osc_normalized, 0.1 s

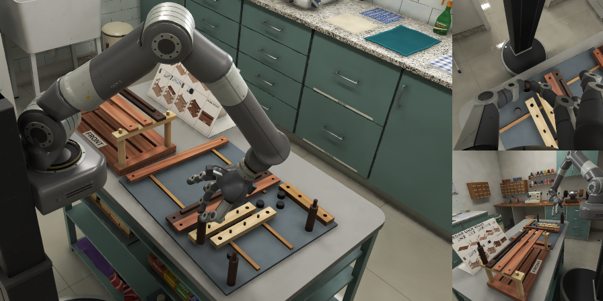R 344 -262 191, -43 36 -82, 53 84 9, 5, tips 0 -16 175, 30 106 171, 0 12 177, -30 106 171. Base. Camera -329 -988 1131, 57 57 -59, 74 -67 8

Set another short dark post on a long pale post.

[0.001, 0.077, 0.123, 0.001, 0.002, -0.006, 1.00, 0.000, 0.000, 0.000, 0.000, -0.009, 0.005, 0.000, 0.000, 0.000, 0.000, -0.008, 0.005, 0.000, 0.000, 0.000]
